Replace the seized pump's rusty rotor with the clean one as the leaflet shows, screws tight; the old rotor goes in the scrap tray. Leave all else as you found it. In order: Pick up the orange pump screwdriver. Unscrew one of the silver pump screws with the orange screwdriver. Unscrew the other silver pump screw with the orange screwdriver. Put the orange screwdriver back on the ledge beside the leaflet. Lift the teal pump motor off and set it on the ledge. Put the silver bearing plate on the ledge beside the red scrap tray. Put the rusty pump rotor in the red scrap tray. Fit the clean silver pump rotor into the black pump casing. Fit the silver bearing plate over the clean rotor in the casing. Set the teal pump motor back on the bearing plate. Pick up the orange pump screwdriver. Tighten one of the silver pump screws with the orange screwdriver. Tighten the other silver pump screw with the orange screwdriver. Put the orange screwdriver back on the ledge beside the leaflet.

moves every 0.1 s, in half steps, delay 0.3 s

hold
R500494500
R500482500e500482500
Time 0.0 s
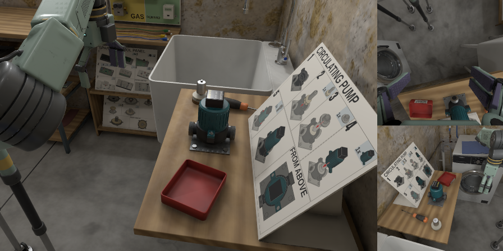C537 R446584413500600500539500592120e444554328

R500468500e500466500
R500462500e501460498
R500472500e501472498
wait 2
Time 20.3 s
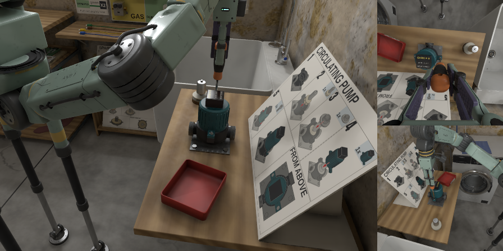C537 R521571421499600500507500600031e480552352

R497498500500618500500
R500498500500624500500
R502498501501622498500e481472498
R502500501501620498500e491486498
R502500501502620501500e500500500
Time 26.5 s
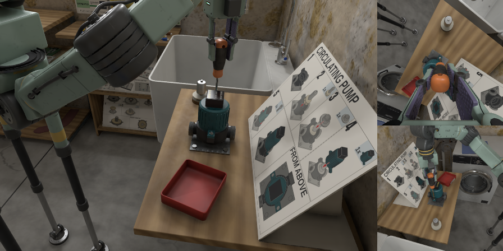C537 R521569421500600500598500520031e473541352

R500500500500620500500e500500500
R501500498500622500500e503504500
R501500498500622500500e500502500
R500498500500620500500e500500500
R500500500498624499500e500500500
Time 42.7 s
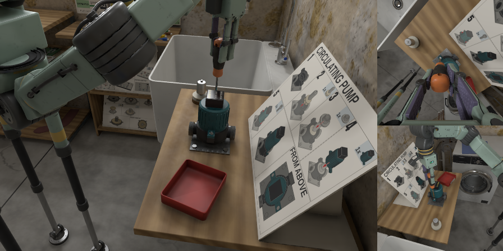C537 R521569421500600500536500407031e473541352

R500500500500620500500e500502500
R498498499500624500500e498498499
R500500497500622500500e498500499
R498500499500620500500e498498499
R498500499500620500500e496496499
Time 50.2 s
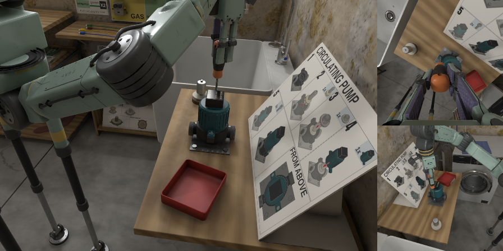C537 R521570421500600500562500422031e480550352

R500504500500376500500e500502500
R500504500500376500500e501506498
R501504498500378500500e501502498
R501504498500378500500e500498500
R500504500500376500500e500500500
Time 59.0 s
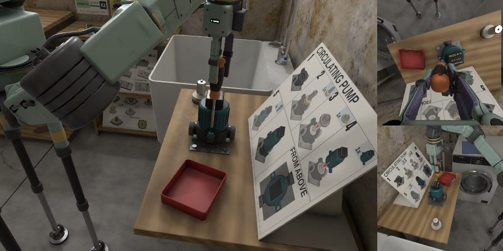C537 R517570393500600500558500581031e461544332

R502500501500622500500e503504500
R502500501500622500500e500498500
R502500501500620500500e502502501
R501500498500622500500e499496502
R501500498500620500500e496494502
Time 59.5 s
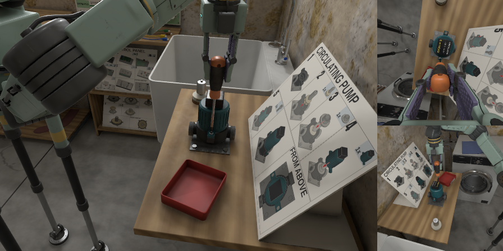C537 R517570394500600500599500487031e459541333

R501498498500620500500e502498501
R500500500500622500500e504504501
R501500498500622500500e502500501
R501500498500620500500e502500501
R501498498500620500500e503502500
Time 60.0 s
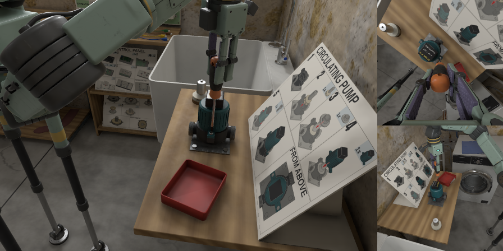C537 R517570394500600500534500406031e458541333

R501500498500620500500e500500500
R500500497500620500500e500500500
R498500499499618502500e503504500
R498500499500620500500e497494500
R500500500500622500500e496494499
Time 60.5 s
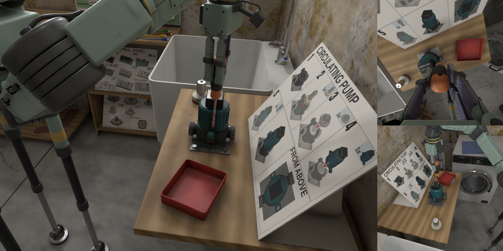C537 R518570393500600500426500433031e458541333

R498500499500614500500e489486501
R498506499500574500500
R500512500500522500500
R500510500500458500500
R503506500500408500500
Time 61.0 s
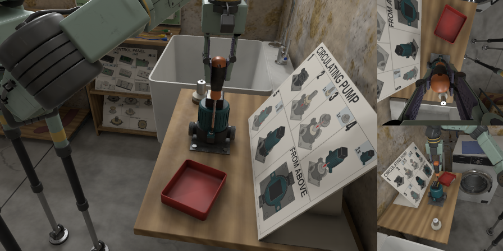C537 R517570393500600500401500511031e457539333

R502504501500384500500
R502504501501380498500
R502504501501376498500
R502504501502376501500e514522498
R502504501502378501500e506510499
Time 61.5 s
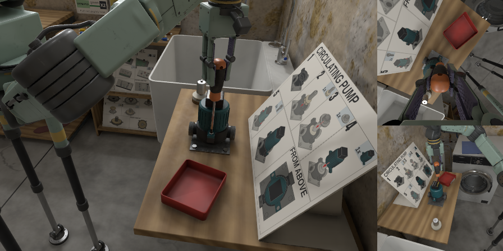C537 R517571393500600499418499443031e462546332

R500504503501374498500e500504497
R499504502501378498500e500506497
R500504500502378501500e501504498
R500504500502378501500e497498498
R500504500502376501500e500502497
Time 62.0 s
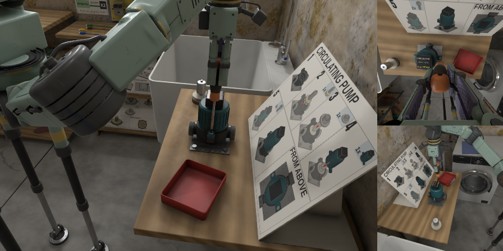C537 R517571393500600499523499403031e464549332

R499504502500376500500e501504498
R500504500500374500500e501504498
R500504500500378500500e501504498
R501504498500376500500e497500498
R501504498500376500500e498500499
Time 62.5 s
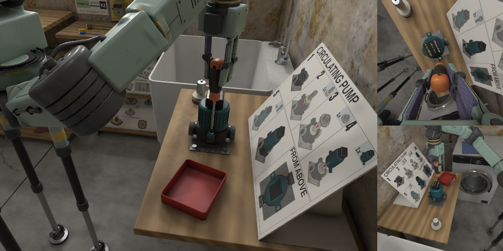C537 R517571393500600500593500464031e464549332

R501504498500378500500e501504498
R500504500500376500500e500502500
R502504501500378500500e500500500
R503504500500376500500e498500499
R503504500500384500500e501504498
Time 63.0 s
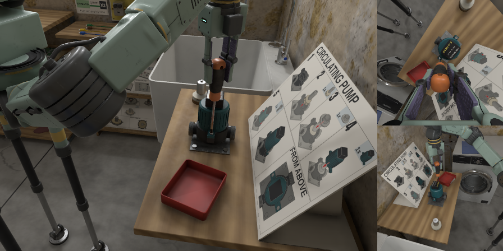C537 R517571393500600500567500574031e464550332

R503504500501424498500
hold
hold
hold
R502498501
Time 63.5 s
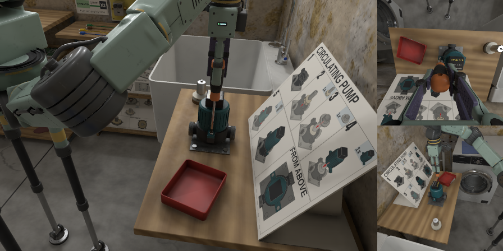C537 R517571393499600500509500600031e465550332

R500490500501506498500
R500490500501546498500
R497494500500592497500e467456499
R497498500500616500500
R499498502500620500500e473464504
R502498501500622500500e489482504
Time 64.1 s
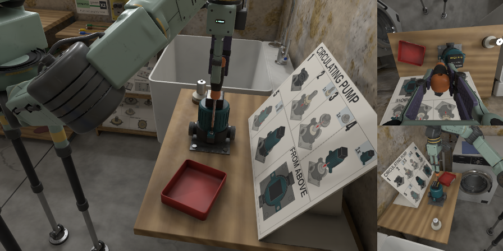C537 R517570393500600500540500592031e462546332

R502500501500620500500e499496502
R502500501500622500500e503504500
R502500501500622500500e502502501
R503500500500622500500e499498502
R501500498500622500500e497498500
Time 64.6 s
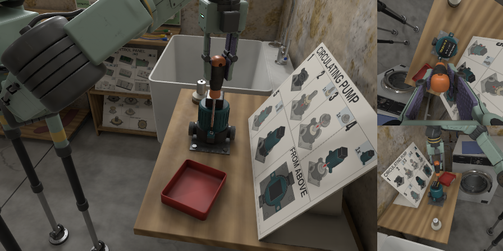C537 R517569394500600500600500498031e459541333

R501500498500620500500e497496500
R501498498500622500500e500498500
R500498500500620500500e503502500
R500500500500620500500e500502500
R501500498500620500500e499498502
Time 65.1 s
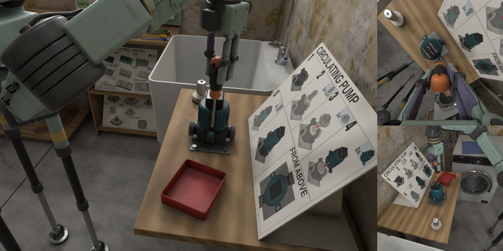C537 R518569393500600500544500410031e458540333

R501500498500622500500e503502500
R498500499500620500500e503502500
R498500499499622502500e500498500
R500500497499622502500e500500500
R500500500500622500500e503504500
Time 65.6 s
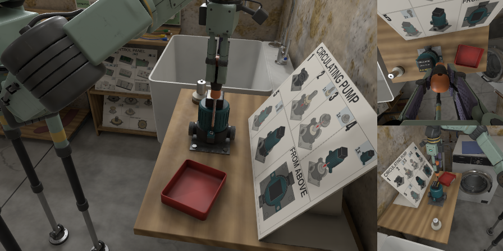C537 R517569393500600500442500418031e458541333

R500500500500622500500e496496499
R498500499500614500500
R498506499500572500500
R497512500500522500500
R500510500500456500500e516526492
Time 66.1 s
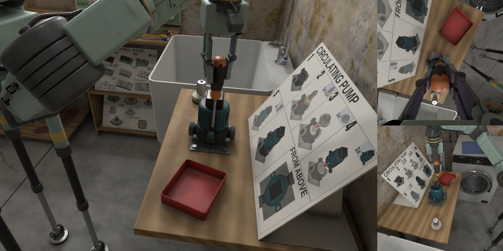C537 R517570393500600500400500500031e457539333

R502504501500408500500e530544491
R504504501500386500500
R503504500500380500500e527538496
R502504501503376500500
R502504501503378500500e515526497
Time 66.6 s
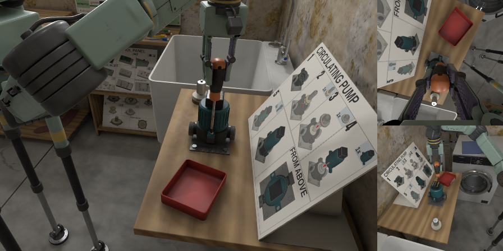C537 R517571393499600499408499462031e461544332

R502504501501378498500e511518499
R500504503501376498500e502506497
R499504502500378500500e504508498
R500504500502376501500e500504497
R500504500502376501500e494498498
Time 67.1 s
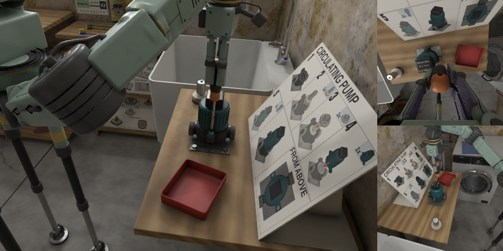C537 R517571393500600499502499400031e464549332

R500504500502378501500e500504497
R500504500500378500500e501502498
R500504500500378500500e504508498
R500504500500376500500e501504498
R500504500500376500500e496496499
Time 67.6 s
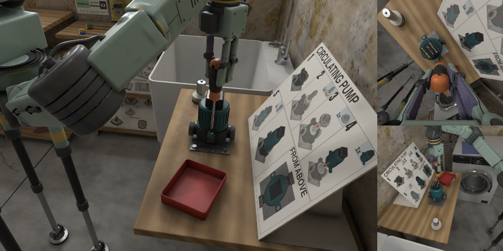C537 R517571393500600500589500455031e464549332

R501504498500376500500e498500499
R501504498500376500500e498502499
R503504500500378500500e503502500
R503504500500378500500e503502500
R502504501500378500500e498498499
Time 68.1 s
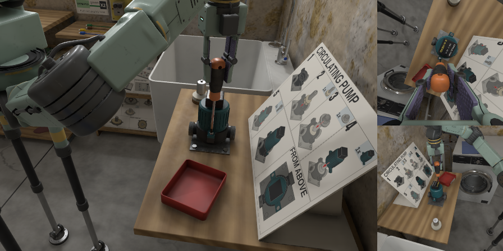C537 R517571393500600500587500549031e464550332

R503504500501384498500
R501504498501426498500e507514498
R503504500501468498500
hold
hold
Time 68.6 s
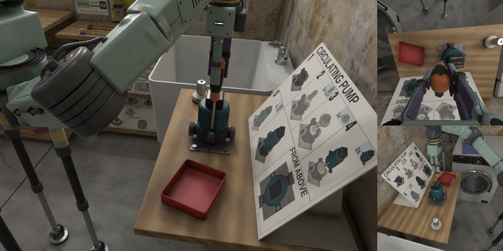C537 R517571393499600500509500600031e466551332

R502496501
R502490501501506498500
R499490502500546497500
R497494500498592499500
R498498499500618500500e462448503
R500500500502620501500
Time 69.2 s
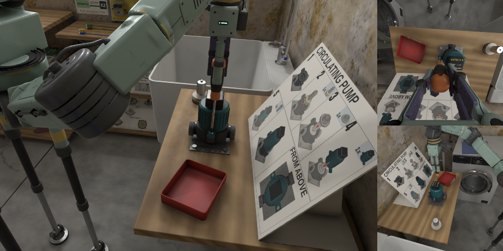C537 R517569393500600500520500598031e464549332

R500500500500620500500e480474502
R502498501500618500500e497496500
R502500501501622498500e500500500
R500500500500622500500e500500500
R500500500500622500500e503502500
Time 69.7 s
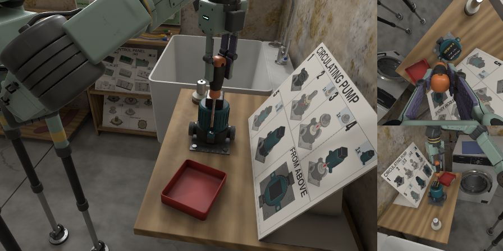C537 R517569393500600500592500540031e458540333

R502500501500620500500e502500501
R503500500500622500500e499498502
R501498498500622500500e503504500
R501498498500622500500e503504500
R500500500500620500500e500498500
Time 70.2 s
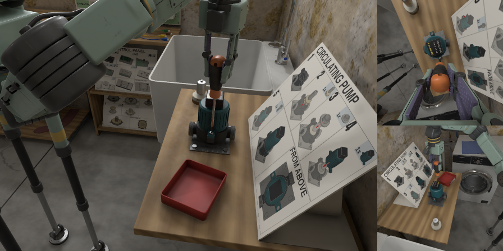C537 R517569394500600500578500438031e458540333

R500500500500620500500e500500500
R498500499500624500500e503504500
R500500497500620500500e500500500
R501500498500620500500e500498500
R500500500500620500500e497496500
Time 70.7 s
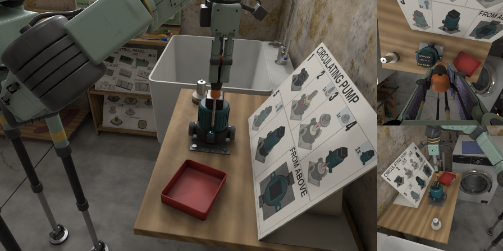C537 R517569393500600500470500405031e459541333

R498500499500622500500e496494502
R498498499499620502500e499498502
R498500499500614500500e493490502
R500508500500574500500
R498512499500522500500
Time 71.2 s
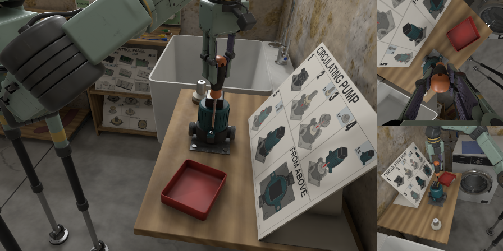C537 R517569393500600500405500470031e458540333

R500510500500456500500
R503506500500408500500
R503504502500382500500
R502504501500378500500
R502504501501378498500
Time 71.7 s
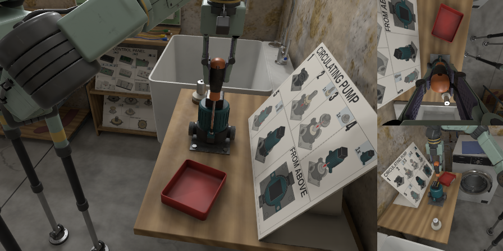C537 R517571393500600500402500482031e459542332

R502504501503378500500e511522496
R502504501502376501500e507512498
R502504501503376500500e500504497
R500504500501376498500e495498496
R500504500503376500500e500504497
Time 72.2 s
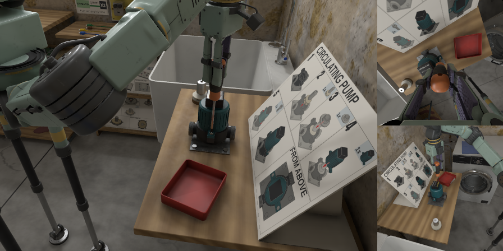C537 R517571393500600499470499405031e464549332

R500504500500376500500e500502497
R502504501500376500500e503506500
R500504500500378500500e501504498
R500504500500378500500e497500498
R500504500500378500500e500502497
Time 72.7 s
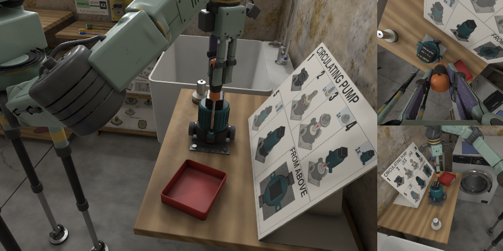C537 R517570393500600500563500422031e464549332

R500504500500378500500e498502499
R501504498500376500500e508514499
R501504498500376500500e508516499
R503504500500378500500e506510499
R503504500500380500500e501502498
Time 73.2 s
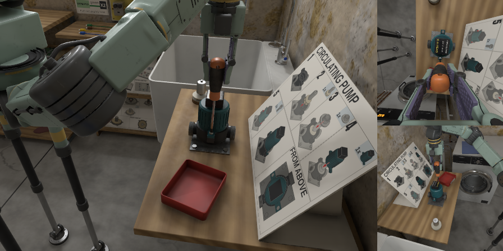C537 R517570393500600500598500519031e465550332

R503504500500376500500e500502497
R501504498500384500500e500502497
R500504500501426498500
R502504501501468498500
hold
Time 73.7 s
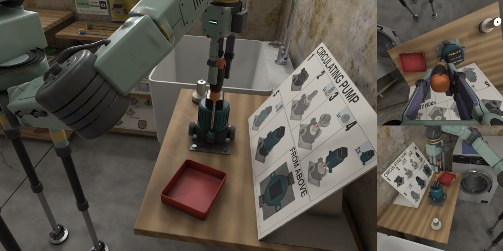C537 R517570393499600500521500598031e466551332

hold
R503496500e493490499
R503490500501508498500e489482501
R500490500501548498500e479470501
R497494500498592499500
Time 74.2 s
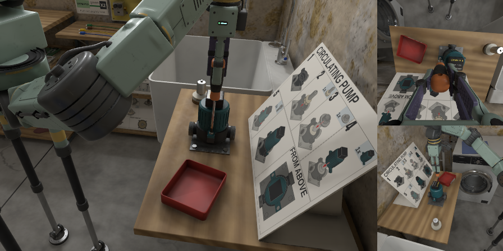C537 R517570393500600500508500600031e466551332

R497498500500616500500
R499500502500622500500
R500500500500624500500e483476502
R500498500500622500500e496494502
R502500501500620500500e497498500
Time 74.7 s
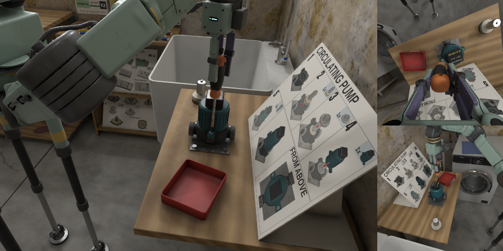C537 R517569393500600500566500575031e459541333

R502500501500620500500e499498502
R502498501500622500500e503502500
R500500500500620500500e501502498
R501500498500620500500e500498500
R501500498500624500500e503502500
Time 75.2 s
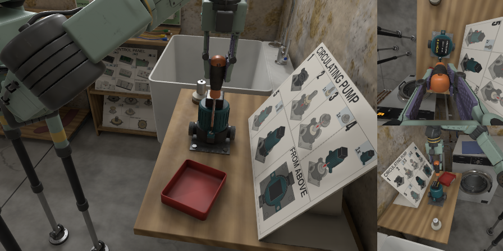C537 R517569394500600500597500476031e458540333

R501500498500622500500e503504500
R501500498500620500500e499498502
R501500498500622500500e500500500
R500498500500620500500e503504500
R500500500500620500500e500500500
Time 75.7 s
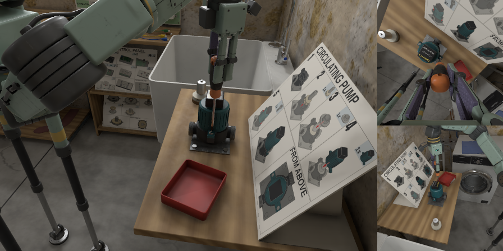C537 R518569393500600500524500403031e458540333

R498500499499622502500e500500500
R498500499499622502500e503502500
R498500499500622500500e496496499
R500500500500622500500e496496499
R498500499500614500500e489486501
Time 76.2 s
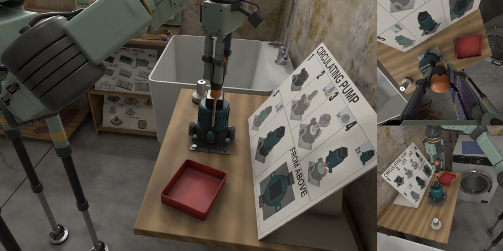C537 R517569393500600500426500433031e459541333

R500506500500572500500
R500512500500522500500
R500510500500458500500
R502506501500408500500
R502504501500384500500
